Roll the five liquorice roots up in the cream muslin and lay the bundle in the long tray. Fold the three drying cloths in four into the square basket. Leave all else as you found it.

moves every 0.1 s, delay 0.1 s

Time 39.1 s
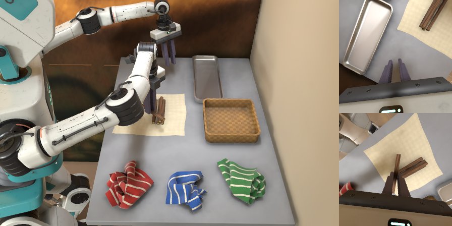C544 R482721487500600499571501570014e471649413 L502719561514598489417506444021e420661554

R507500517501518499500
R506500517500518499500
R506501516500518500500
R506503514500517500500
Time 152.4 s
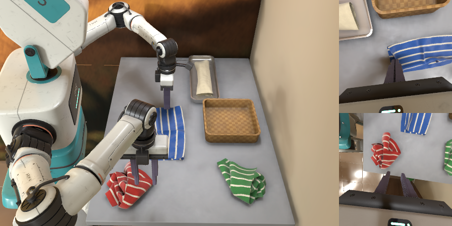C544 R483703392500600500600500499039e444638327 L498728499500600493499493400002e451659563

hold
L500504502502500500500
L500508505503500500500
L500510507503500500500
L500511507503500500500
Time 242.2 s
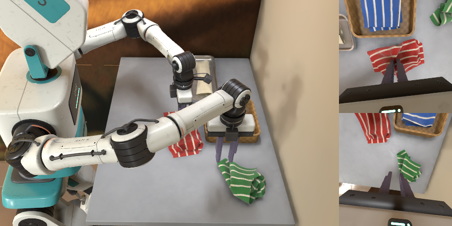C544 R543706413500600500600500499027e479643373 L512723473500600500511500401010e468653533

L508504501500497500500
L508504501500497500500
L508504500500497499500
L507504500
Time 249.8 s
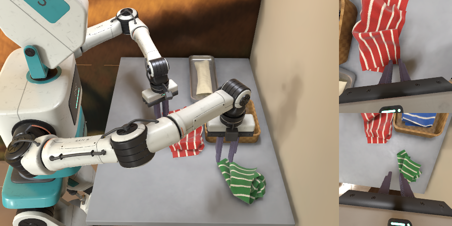C544 R543706413500600500600500499027e479643373 L493735486504600502415505447015e459660552

hold
hold
L500502500500500500496
hold
hold
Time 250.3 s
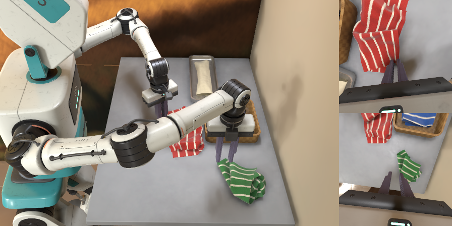C544 R543706413500600500600500499027e479643373 L493735486504600503415505447012e460660552

hold
L500502501500500500497
hold
hold
hold
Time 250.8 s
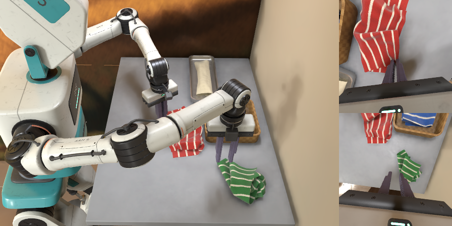C544 R543706413500600500600500499027e479643373 L493735486505600502415505447008e460660552

L499502500500500501495
hold
hold
hold
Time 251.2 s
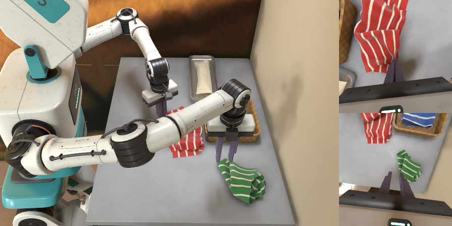C544 R543706413500600500600500499027e479643373 L493735486504600502415505447002e460660552

hold
hold
hold
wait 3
L500498501500502499500
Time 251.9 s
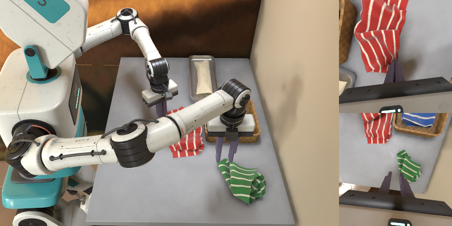C544 R543706413500600500600500499027e479643373 L493735486504600502415505447002e460660552

L501494502500503499500
L502490502499503498500
L502489502499504498500
L502489502499505497500
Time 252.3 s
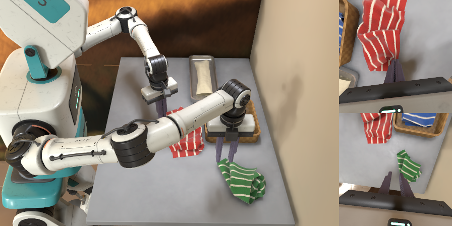C544 R543706413500600500600500499027e479643373 L494732486507600501413506450002e459659553

L502490503499505497500
L503491504499505497500
L504493506499505497500
L505494508499505497500
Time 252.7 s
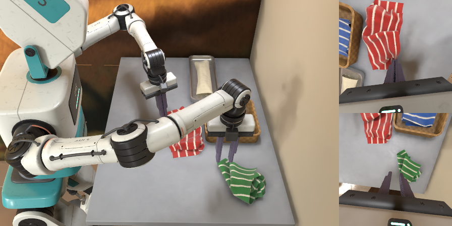C544 R543706413500600500600500499027e479643373 L495728488511599499410510457002e456658556

L505494509499505497500
L506494510499505497500
L506494512499505496500
L506495513500505496500
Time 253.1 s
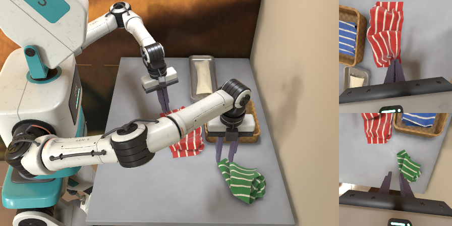C544 R543706413500600500600500499027e479643373 L497725492516599497408514464002e452658560

L507495513500505497500
L507495512500505497500
L507496512500505497500
L506496512500504497500
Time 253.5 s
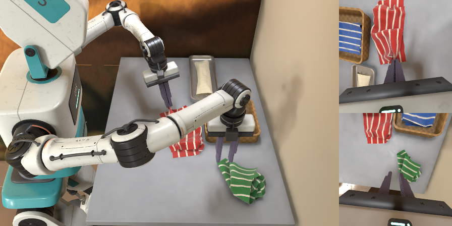C544 R543706413500600500600500499027e479643373 L500723498521598495406519471002e448658565

L505496511499503498500
L504497508500503498500
L504498506500503498500e495496503
L502499504e496496502
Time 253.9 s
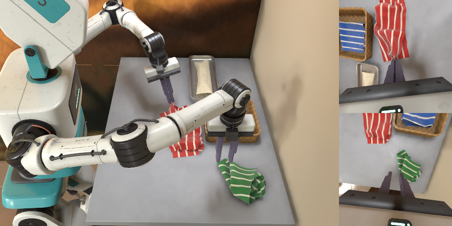C544 R543706414500600500600500499027e479643373 L502722502524597493405522476002e444659568

Le498499501
hold
hold
hold
L505498499
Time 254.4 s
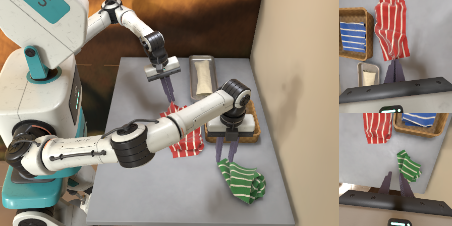C544 R543706413500600500600500499027e479643373 L503722503524597493405522477002e443658569

L511496499
L514495499
L516494499500500499500
L517493500
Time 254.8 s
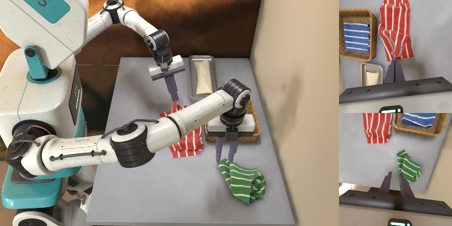C544 R543706413500600500600500499027e479643373 L507720502524597493405522477002e445657567

L517493500501500499500
L516494500501500499500
L514495499
L510496500500500498500
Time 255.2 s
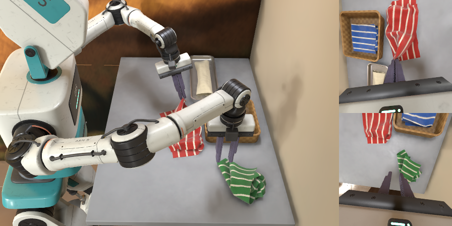C544 R543706413500600500600500499027e479643373 L515717502525597494405523477002e449656564

L506497500
L501499500
L496501500501499499500
L492502500
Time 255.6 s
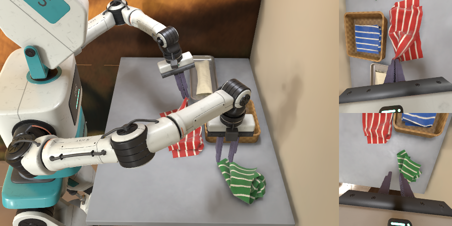C544 R543706413500600500600500499027e479643373 L516716502527596494406525477002e450656563

L489503500
L487504500500499500500
L487505500
L487506500500499499500
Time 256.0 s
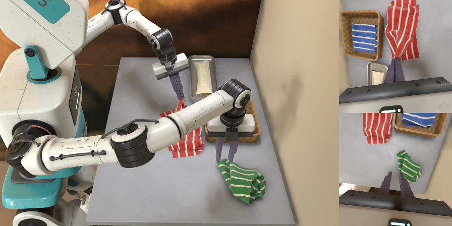C544 R543706413500600500600500499027e479643373 L511718502528596495407526475002e448656565

L487508499500499499500
L486509498500499500500
L486510497500498500500
L488512497
